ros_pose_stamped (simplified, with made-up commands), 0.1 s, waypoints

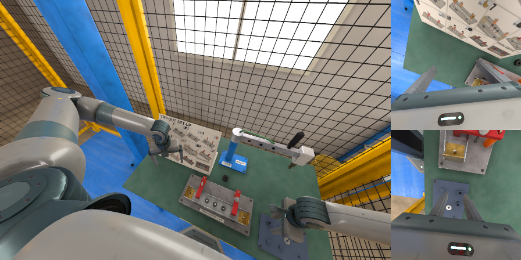R 346 -261 948, 0 0 -100, 100 -1 0, 48. L 406 307 1013, 0 0 -100, 52 -85 0, 128. Base. Camera 129 31 1667, 63 26 -73, 39 -92 0
right_pose: {position: {x: 0.3457, y: -0.2612, z: 0.9481}, orientation: {x: -0.711, y: -0.704, z: -0.001, w: 0.001}}
right_gripper: {position: 0.0478}
left_pose: {position: {x: 0.4061, y: 0.3072, z: 1.0127}, orientation: {x: 0.962, y: 0.273, z: -0.001, w: 0.001}}
left_gripper: {position: 0.1279}
base: {forward: 0.0000, left: 0.0000, turn_left: 0.000}

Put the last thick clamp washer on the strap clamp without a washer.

right_pose: {position: {x: 0.3283, y: -0.3228, z: 0.9181}, orientation: {x: -0.711, y: -0.703, z: 0.001, w: 0.000}}
left_pose: {position: {x: 0.4067, y: 0.3077, z: 1.0130}, orientation: {x: 0.962, y: 0.273, z: -0.002, w: 0.003}}
base: {forward: -0.0004, left: 0.0001, turn_left: 0.000}
